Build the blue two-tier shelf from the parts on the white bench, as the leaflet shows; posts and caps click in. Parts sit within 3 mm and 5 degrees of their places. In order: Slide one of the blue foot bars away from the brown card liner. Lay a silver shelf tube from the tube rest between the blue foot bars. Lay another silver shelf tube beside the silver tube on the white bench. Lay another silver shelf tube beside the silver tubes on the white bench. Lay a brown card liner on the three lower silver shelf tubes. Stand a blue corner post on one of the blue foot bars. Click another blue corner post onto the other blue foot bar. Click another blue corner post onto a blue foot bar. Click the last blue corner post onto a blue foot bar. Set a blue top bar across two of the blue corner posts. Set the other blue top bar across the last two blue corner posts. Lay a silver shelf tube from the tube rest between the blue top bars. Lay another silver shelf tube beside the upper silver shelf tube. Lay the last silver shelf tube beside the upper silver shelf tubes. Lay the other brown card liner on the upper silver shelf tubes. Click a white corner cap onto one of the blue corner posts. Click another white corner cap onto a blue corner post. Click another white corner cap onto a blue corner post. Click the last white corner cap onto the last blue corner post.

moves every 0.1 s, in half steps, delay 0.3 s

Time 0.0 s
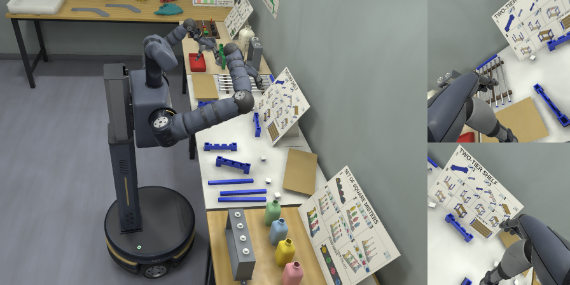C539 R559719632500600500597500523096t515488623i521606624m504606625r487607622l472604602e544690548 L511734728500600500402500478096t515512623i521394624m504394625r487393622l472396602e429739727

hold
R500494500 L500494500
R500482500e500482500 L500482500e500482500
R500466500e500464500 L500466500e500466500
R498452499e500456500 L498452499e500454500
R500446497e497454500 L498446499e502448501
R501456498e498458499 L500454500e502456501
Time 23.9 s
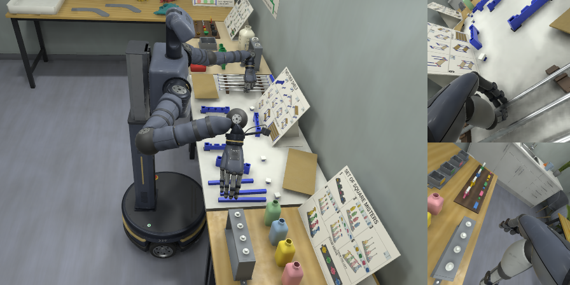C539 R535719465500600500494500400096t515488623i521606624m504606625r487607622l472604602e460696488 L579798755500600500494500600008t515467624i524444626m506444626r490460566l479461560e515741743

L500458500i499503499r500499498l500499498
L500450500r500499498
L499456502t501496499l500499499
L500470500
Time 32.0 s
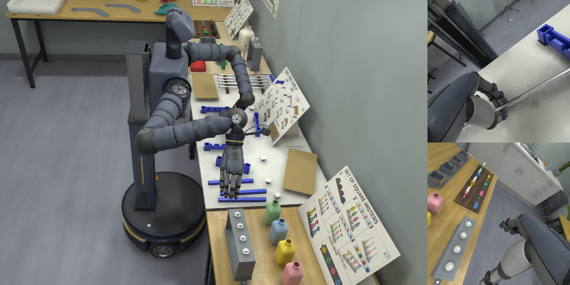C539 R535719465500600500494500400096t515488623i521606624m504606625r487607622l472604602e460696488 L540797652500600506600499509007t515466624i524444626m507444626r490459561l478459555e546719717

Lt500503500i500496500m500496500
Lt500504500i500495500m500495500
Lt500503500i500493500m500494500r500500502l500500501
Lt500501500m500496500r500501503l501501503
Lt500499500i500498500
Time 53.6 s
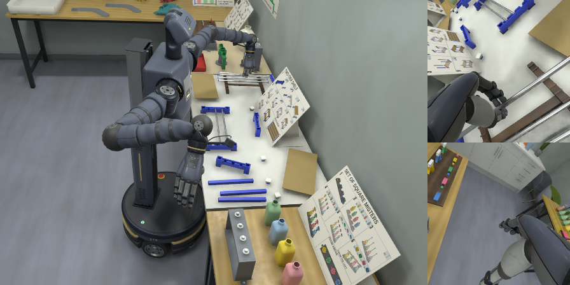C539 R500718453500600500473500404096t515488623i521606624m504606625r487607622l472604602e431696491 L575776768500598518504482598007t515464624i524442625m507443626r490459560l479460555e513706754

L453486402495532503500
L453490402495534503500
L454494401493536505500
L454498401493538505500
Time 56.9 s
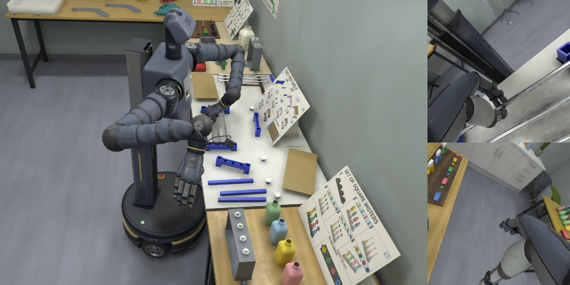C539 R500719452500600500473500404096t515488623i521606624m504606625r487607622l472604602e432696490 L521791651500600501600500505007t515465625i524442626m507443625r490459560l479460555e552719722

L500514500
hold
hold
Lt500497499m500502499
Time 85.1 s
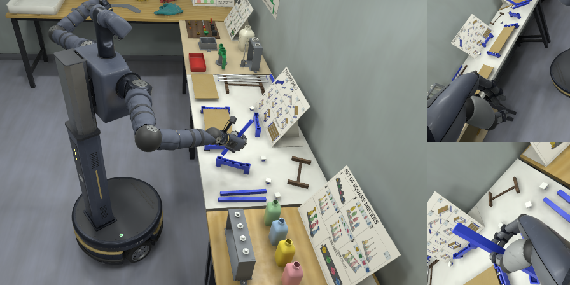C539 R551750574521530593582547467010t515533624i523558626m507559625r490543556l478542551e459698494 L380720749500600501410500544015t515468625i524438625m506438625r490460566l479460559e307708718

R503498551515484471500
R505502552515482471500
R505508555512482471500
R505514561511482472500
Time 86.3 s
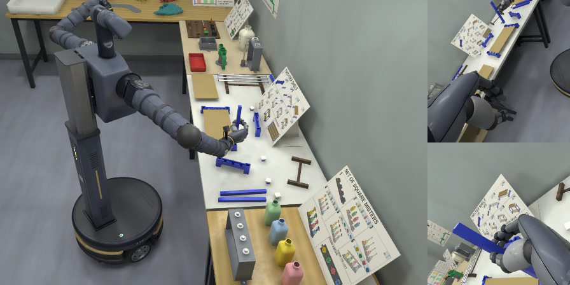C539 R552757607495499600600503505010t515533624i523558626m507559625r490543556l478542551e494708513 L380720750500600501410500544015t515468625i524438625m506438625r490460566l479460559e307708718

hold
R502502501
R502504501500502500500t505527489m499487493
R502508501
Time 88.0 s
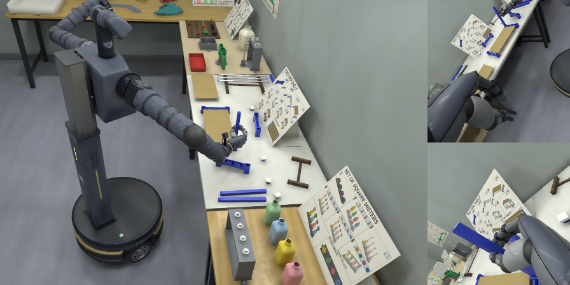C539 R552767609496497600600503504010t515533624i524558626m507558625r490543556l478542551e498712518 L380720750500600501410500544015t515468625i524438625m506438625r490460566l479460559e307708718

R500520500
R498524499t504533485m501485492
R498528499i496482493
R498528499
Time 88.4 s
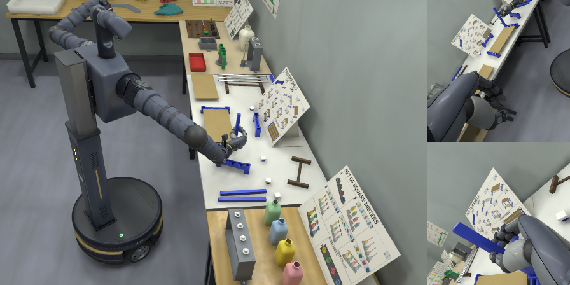C539 R552769609496497600600502504010t516533624i524558626m504558625r490543556l478542551e500714520 L380720750500600501410500544015t515468625i524438625m506438625r490460566l479460559e307708718

hold
hold
R498512499i496481492
R498502499t499525490i497485494m498488494
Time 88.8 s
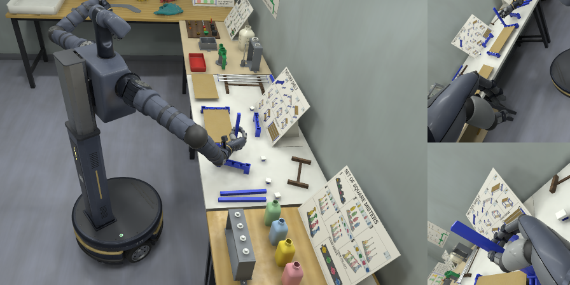C539 R552770609496496600600501504010t519534624i524558626m507558625r490543556l478542551e501715521 L379720749501600501410500544015t515468625i524438625m506438625r490460566l479460559e307708718

Rt500509497i500495498m499496498
Rt501499500i501501500m500501500
R498504499t501498500i500502500m501502500
Rt501497500i499503500m501503500
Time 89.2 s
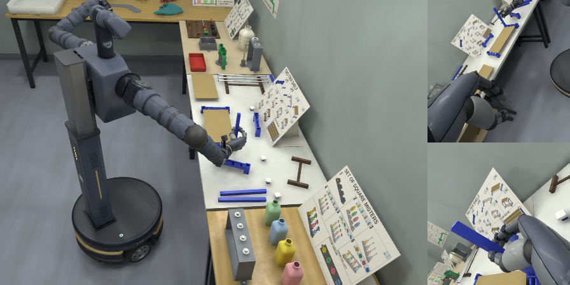C539 R552770609496497600600502504010t518533624i523558626m507559625r490543556l478542551e500714520 L379720750500600501410500544015t515468625i524438625m506438625r490460566l479460559e307708718

Rt500497500i499504500m500504500
Rt498493500i500509500m500507500r500498503l501498502
Rt496496500i500507499m499505500r500497504l500499503
Ri500504499r500498507l501498506
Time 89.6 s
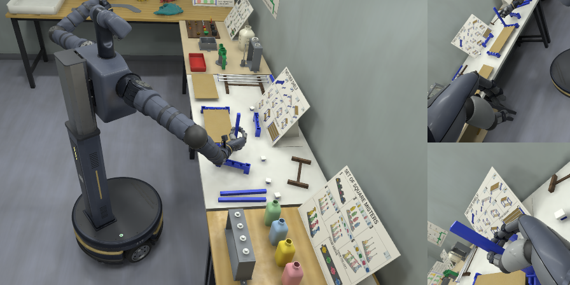C539 R552770609496497600600503504016t520531624i524561626m508561625r490543556l478542551e500714520 L380720750500600501410500544015t515468625i524438625m506438625r490460566l479460559e307708718

Rt497500500l500499504
R501500496i500499500r500499503
R501500477r500500502l500500502
R502500459499500502500r500500502
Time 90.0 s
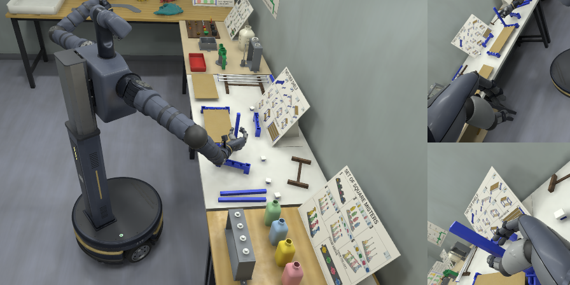C539 R552770609496497600600503504028t517526624i523568625m507567625r490540560l478540554e500714520 L380720750500600501410500544015t515468625i524438625m506438625r490460566l479460559e307708718

R503500452496502505500r500500502
R501500453493504508500r500500502l500500501
R500502455488504514500
R503502452483508520500l501500501
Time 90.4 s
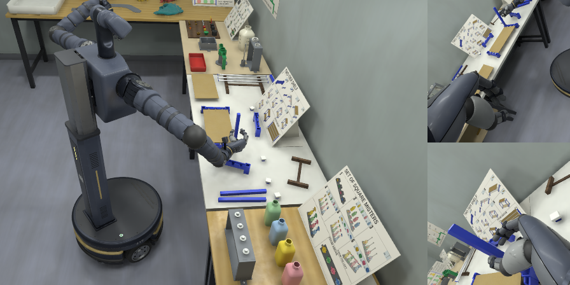C539 R552770604496498600600503504027t515525625i523568625m507568625r490540564l478539558e498713518 L380720750500600501410500544015t515468625i524438625m506438625r490460566l479460559e307708718

R504502450479510524500
R504502450478510526500
R504502453475510526500
R504502456473512524500
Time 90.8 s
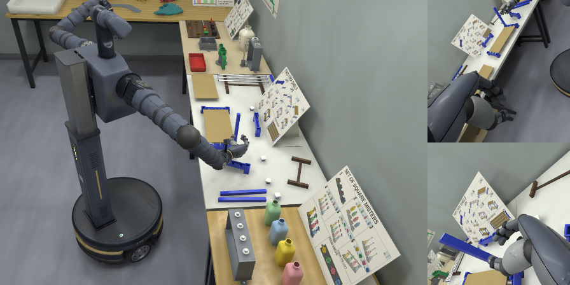C539 R553771593500507600599514499027t515525625i523568625m507568625r490540566l478539559e492708511 L380720750500600501410500544015t515468625i524438625m506438625r490460566l479460559e307708718

R502502459473512524500
R502502462475512523500
R503502463476512519500
R502502467477510517500
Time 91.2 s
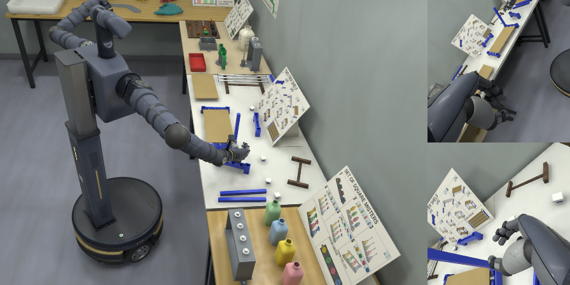C539 R554773583506526596594531486027t515525625i523568625m507568625r490540566l479539559e482701504 L380720749500600501410500544015t515468625i524438625m506438625r490460566l479460559e307708718

R502502467477512517500t500501500
R502502467473514519500e509454514
R503500466473514519500
R501502466473514519500
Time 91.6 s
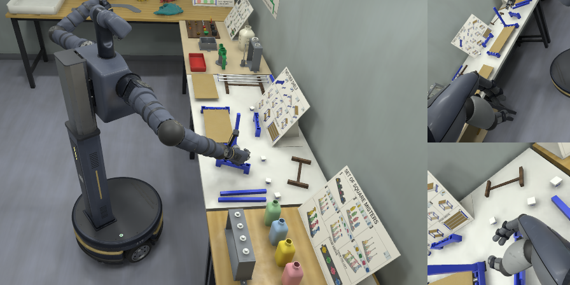C539 R555774574509544589586541471027t515525625i523568625m507568625r490540566l479539559e478695502 L380720749500600501410500544015t515468625i524438625m506438625r490460566l479460559e307708718

R502500467471516517500i500499500m500499500
R501500466471516517500
R501500466471518517500
R502502464471518515500
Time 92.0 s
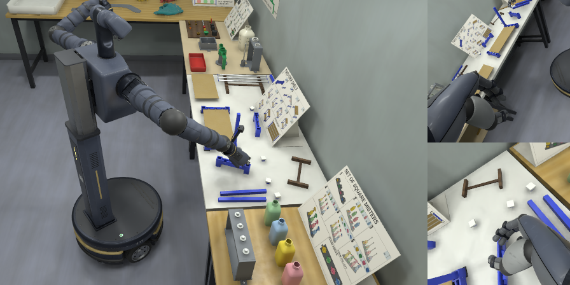C539 R556775566511563577576545453026t515526625i523568625m507568625r490540566l479539559e479685504 L380720750500600501410500544015t515468625i524438625m506438625r490460566l479460559e307708718

R501502466471520515500t500501500
R501502466471520515500
R501502466471520515500
R500502463472522513500
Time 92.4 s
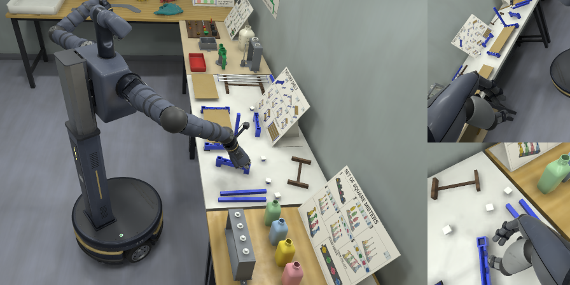C539 R556775558511579560563541434025t515526625i523567625m507567625r490540566l479539559e480684505 L380720749500600501410500544015t515468625i524438625m506438625r490460566l479460559e307708718

R499502465474522514500
R499502465474524514500
R498504463474524512500i500499500m500499500
R497504460474524512500
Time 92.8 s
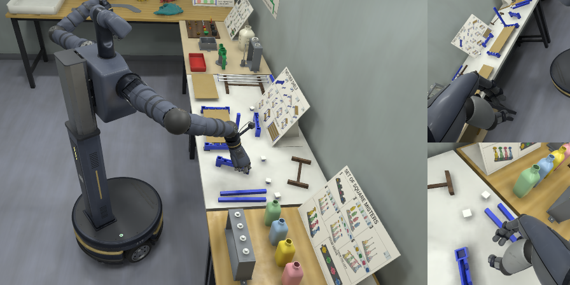C539 R556776549510591540547531417024t516527625i523567625m507567625r490540566l479539559e483687506 L380720750500600501410500544015t515468625i524438625m506438625r490460566l479460559e307708718

R497504458477526511500t499501500
R496504456477526511500
R493506457478524510500
R492510458482520508500
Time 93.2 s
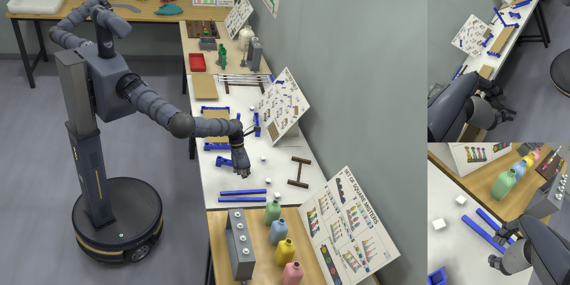C539 R555777540506598519528517406024t516527625i523566625m507566625r490540566l479539559e487694508 L380720750500600501410500544015t515468625i524438625m506438625r490460566l479460559e307708718

R490518457488514505500
R487534451493508502500
R487544454
R493546472
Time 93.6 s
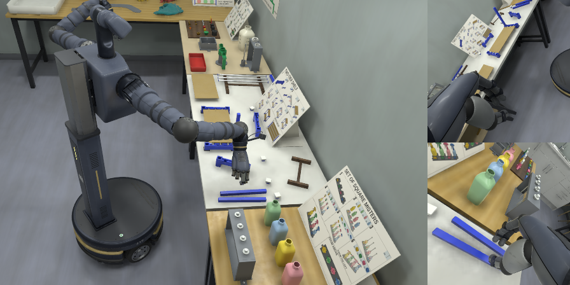C539 R554778531501600505511505401023t515528624i523566625m507566625r490540566l479539559e490699510 L380720750500600501410500544015t515468625i524438625m506438625r490460566l479460559e307708718

R495534490
R498516499
hold
hold
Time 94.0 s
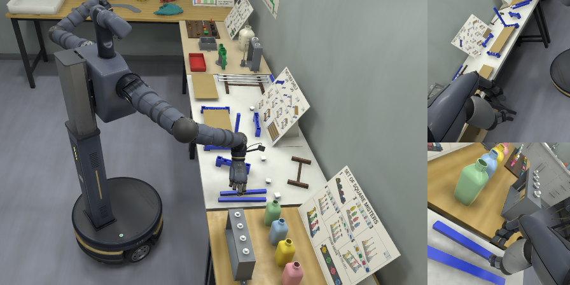C539 R551787521500600500506500400023t515528624i523566625m507566625r490540566l479539559e490699510 L380720749500600501410500544015t515468625i524438625m506438625r490460566l479460559e307708718

R500514500
R502530501
R502540501499500502500
R500542500
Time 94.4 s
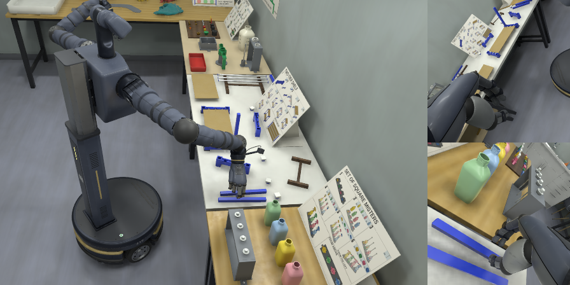C539 R551789521500600500506500400023t515528624i523566625m507566625r490540566l479539559e490700510 L380720750500600501410500544015t515468625i524438625m506438625r490460566l479460559e307708718

R500534500
R500524500
R500512500
hold
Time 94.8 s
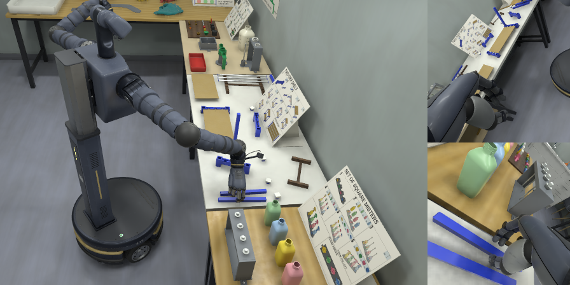C539 R551797521499600500506500400023t515528624i523566625m507566625r490540566l479539559e492706511 L380720750500600501410500544015t515468625i524438625m506438625r490460566l479460559e307708718

hold
Rt500505500i500495500m500495500
hold
Rt500505500i500495500m500495500
Rt500505500i500495500m500495500
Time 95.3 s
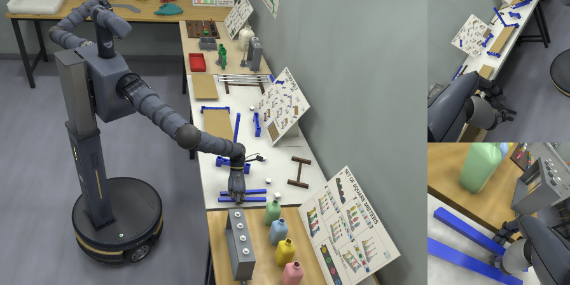C539 R552800521499600500506500400023t515528624i523566625m507566625r490540566l479539559e493708512 L380720750500600501410500544015t515468625i524438625m506438625r490460566l479460559e307708718

Rt500501500i500499500m500499500
Rt501511496i499495498m499495497r500500498l500500499
Rt502522492i498491496m499491495r500500497l500500497
Rt503528488i498487495m499487494
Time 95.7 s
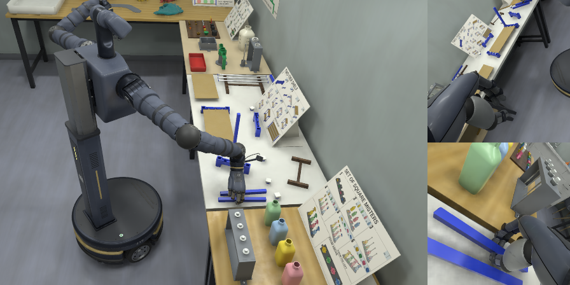C539 R552800521499600500506500400013t515532625i524560626m507560626r490540566l479539559e493708512 L380720750500600501410500544015t515468625i524438625m506438625r490460566l479460559e307708718

R498492499r500500497l500500497
R498480499i498486495m499487494r500500497
R500464500r500500497l501501498
R500452500r500500497l501501498
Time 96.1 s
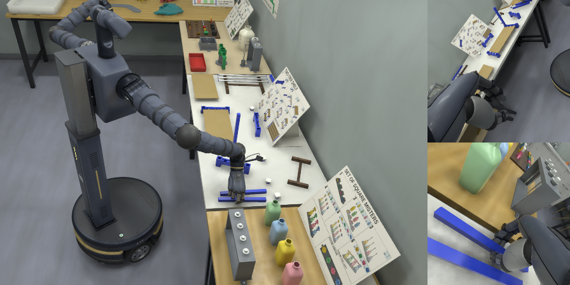C539 R551800521499600500506500400010t515535624i523560625m506560625r490540563l479540557e493708512 L380720749500600501410500544015t515468625i524438625m506438625r490460566l479460559e307708718

R500452500
R502464501r500501497l500500498
R500478500
hold
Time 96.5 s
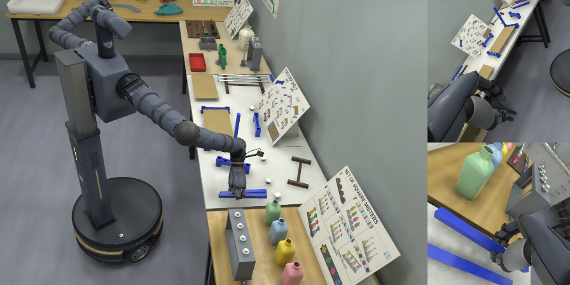C539 R551792520500600500506500400010t515535624i523560625m506560625r490540560l479540554e491703511 L380720750500600501410500544015t515468625i524438625m506438625r490460566l479460559e307708718

Rr499501498l500501499
hold
hold
R503486503507504501500
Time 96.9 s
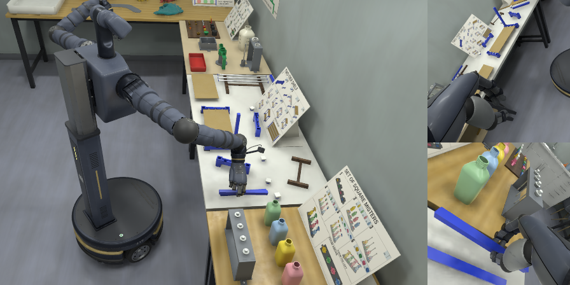C539 R551788520499600500506500400010t515535624i523560625m506560625r490541557l479541552e490700510 L380720749500600501410500544015t515468625i524438625m506438625r490460566l479460559e307708718

R505470507513510503500r500502499
R507456514519516506500
R508448521523520507500
R510450525526522507500
R512454529527522508500
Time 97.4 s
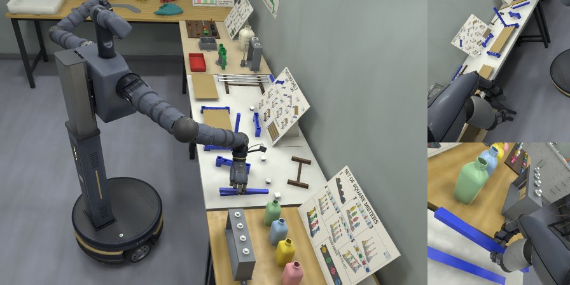C539 R552785521498600505502505400010t515535624i523560625m506560625r490542556l479541551e490698510 L380720749500600501410500544015t515468625i524438625m506438625r490460566l479460559e307708718

R512460532527522508500
R511464533527524508500
R511466533527524508500
R511468533526524510500
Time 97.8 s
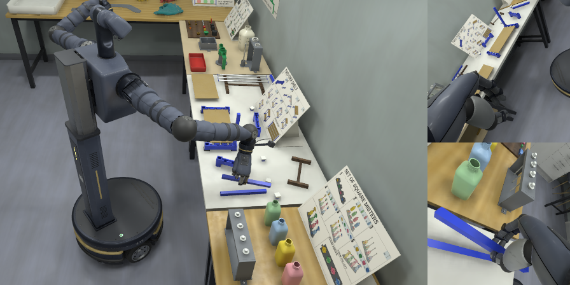C539 R554775527496598521488521403010t515535624i523560625m506560625r490543556l479541551e489697509 L380720750500600501410500544015t515468625i524438625m506438625r490460566l479460559e307708718

R508470534525526508500
R508472534525526508500
R508472534525526508500
R508474536525526508500
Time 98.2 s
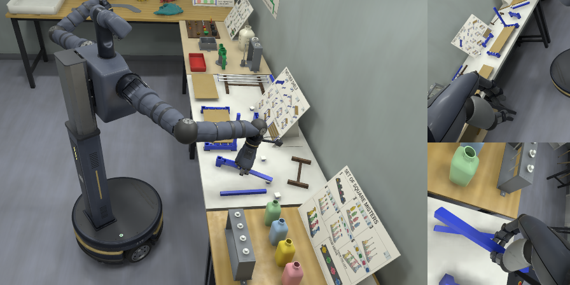C539 R556766536495590544466540415010t515535624i523560625m506560625r490543556l479541551e491701511 L380720750500600501410500544015t515468625i524438625m506438625r490460566l479460559e307708718

R505476537525526508500
R505478537525526508500
R506478535525526508500t502525490l500500499
R505478537523526507500
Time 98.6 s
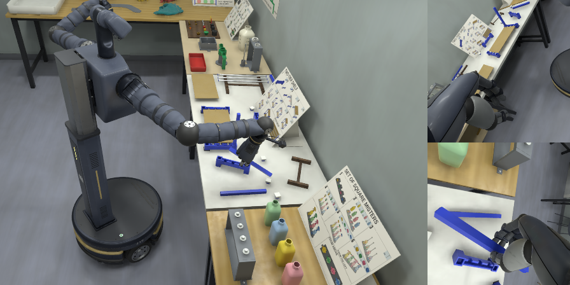C539 R558760543500581559450551430010t515535624i523560625m506560625r490543556l479541551e494705513 L380720749500600501410500544015t515468625i524438625m506438625r490460566l479460559e307708718

R505478537523528507500
R502478537523528507500
R502480537523528507500
R504480538523528507500
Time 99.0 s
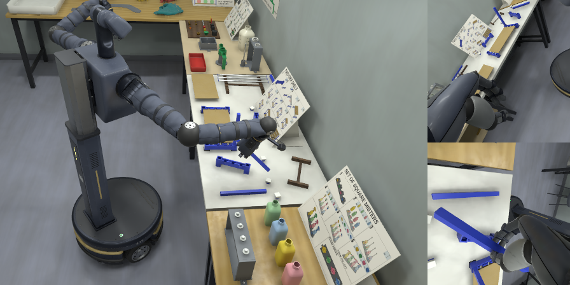C539 R559755552508569572434558452010t514535624i523560625m506560625r490543556l478542551e494706513 L380720749500600501410500544015t515468625i524438625m506438625r490460566l479460559e307708718

R503482540523528507500
R501482541523528507500
R501482541523528507500
R501482541520528507500
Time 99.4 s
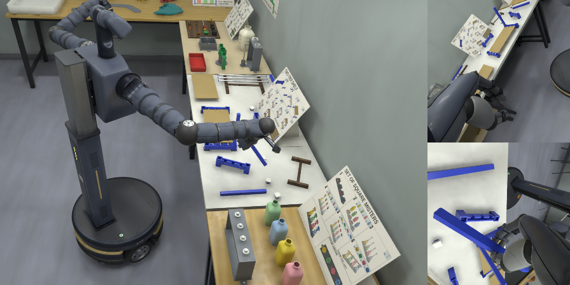C539 R561749562523555580422560481010t514535624i523560625m506560625r490543556l478541551e492703511 L380720749500600501410500544015t515468625i524438625m506438625r490460566l479460559e307708718

R500482543520530507500e484480488
R499482544522530506500
R499482544521530503500
R500484545520530504500
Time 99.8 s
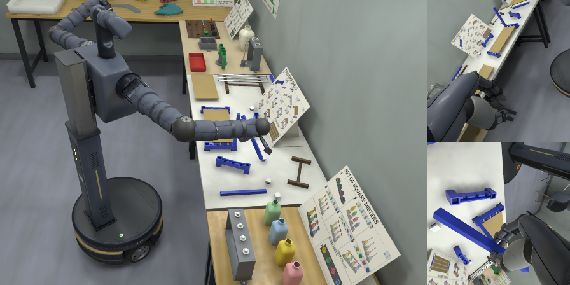C539 R562745571538544581418556509010t514535624i523560625m506560625r490543556l478541551e489697509 L380720749500600501410500544015t515468625i524438625m506438625r490460566l479460559e307708718

R499484547520530504500
R499484550520530504500
R499484550520530502500
R498484551520530502500
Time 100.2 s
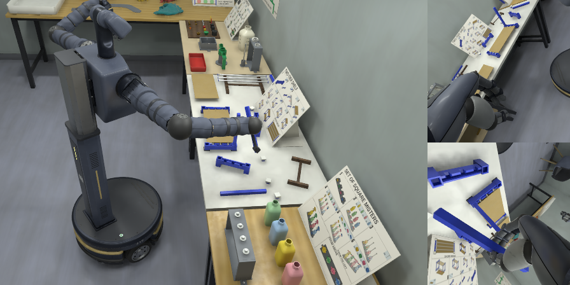C539 R563741581555533576421549536010t514535624i523560625m506560625r490543556l478541551e485693507 L380720749500600501410500544015t515468625i524438625m506438625r490460566l479460559e307708718

R496484553520530502500
R496484555520530502500
R498484560518530500500
R497486561520530499500
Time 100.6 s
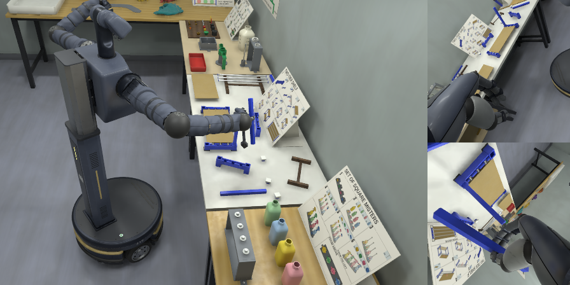C539 R563737592571524566431540561010t514535624i523560625m506560625r490543556l478541551e483690505 L380720749500600501410500544015t515468625i524438625m506438625r490460566l479460559e307708718

R495486563520530499500
R497488564518530497500
R494490567518528497500
R495486570517528496500
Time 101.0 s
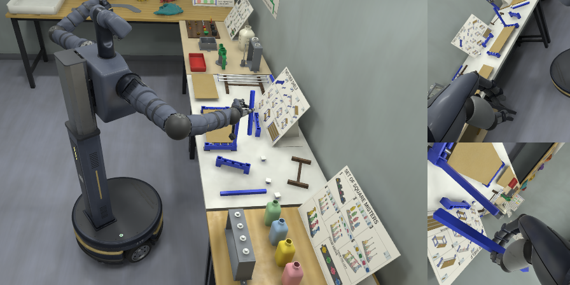C539 R563734602584517552445530578010t514535624i523560625m506560625r490543556l478541551e484693506 L380720749500600501410500544015t515468625i524438625m506438625r490460566l479460559e307708718

R495484575518528495500
R492488581518530495500
R490488590518530495500
R489492597518526495500
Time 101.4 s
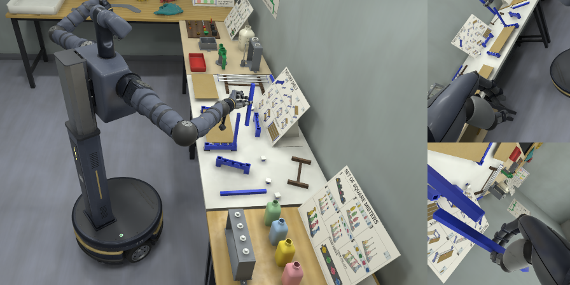C539 R563731617594510531467517593010t514535624i523560625m506560625r490543556l478541551e491703510 L380720749500600501410500544015t515468625i524438625m506438625r490460566l479460559e307708718

R487498603512518495500
R484500606
R481502606501502498500
R478508603
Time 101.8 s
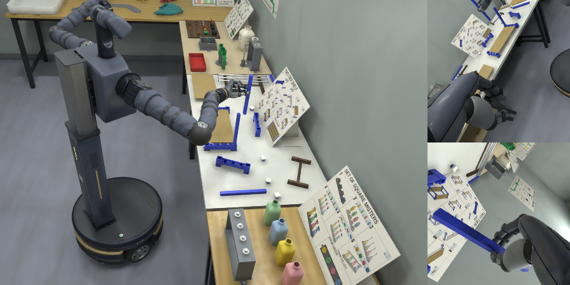C539 R561728636599503511488504599010t514535624i523560625m506560625r490543556l478541551e506715528 L380720749500600501410500544015t515468625i524438625m506438625r490460566l479460559e307708718

R475518601
R474526599
R471534597e502532600
R469542593e495530594
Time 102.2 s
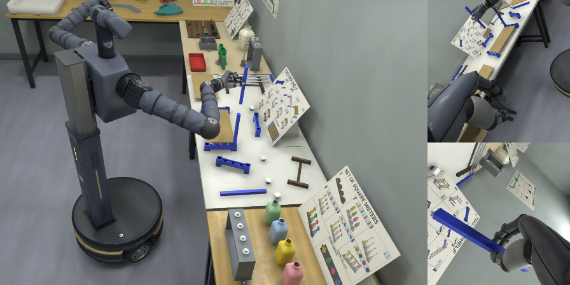C539 R558729656600502507493502600010t514535624i523560625m506560625r490543556l478541551e514726552 L380720750500600501410500544015t515468625i524438625m506438625r490460566l479460559e307708718

R469554584e486536586
R469570574t503525490i498485494
R477578557
R481584539
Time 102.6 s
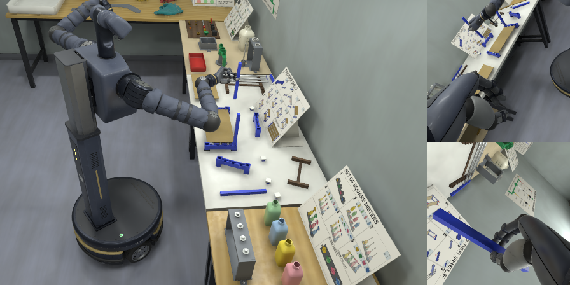C539 R551736681600502507493502600010t514535624i523560625m506560625r490543556l478541551e515733574 L380720750500600501410500544015t515468625i524438625m506438625r490460566l479460559e307708718

R486570522
R492548509
R499524502
hold
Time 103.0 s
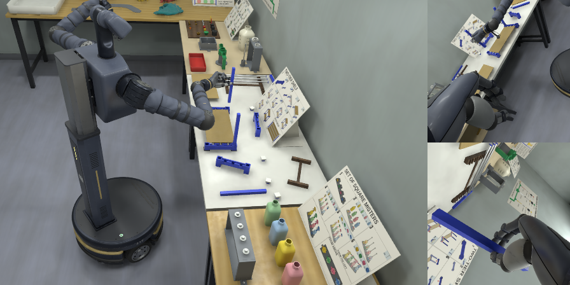C539 R545753694600502507493502600010t514534624i524559625m506560625r490543556l478541551e509743587 L380720750500600501410500544015t515468625i524438625m506438625r490460566l479460559e307708718

R500500500
hold
hold
R500500500503500500500
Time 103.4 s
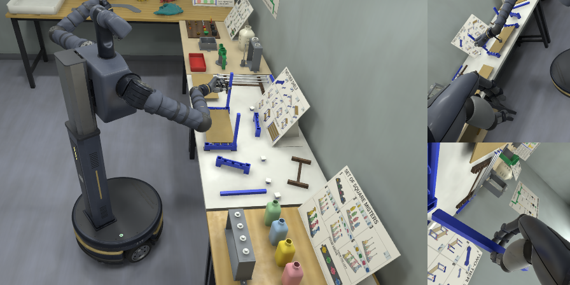C539 R544760695600502508492502600010t514534624i524559625m506560625r490543556l478541551e507747589 L380720750500600501410500544015t515468625i524438625m506438625r490460566l479460559e307708718

R500502500505498497500e500500500
R500504500505498497500
R500504500505498497500
R500508500
R500512500503500500500
R500516500
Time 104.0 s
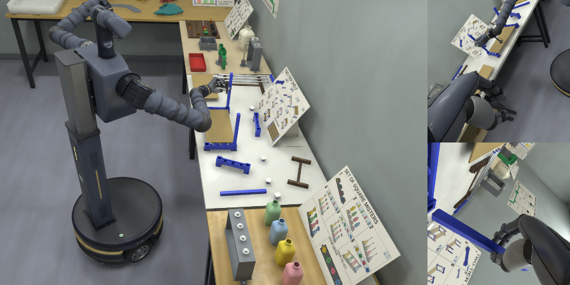C539 R544760695600500509491499600010t514534624i524559625m506560625r490543556l478541551e507747588 L380720750500600501410500544015t515468625i524438625m506438625r490460566l479460559e307708718

R500518500
R500520500
R500520500
R500514500t504525490
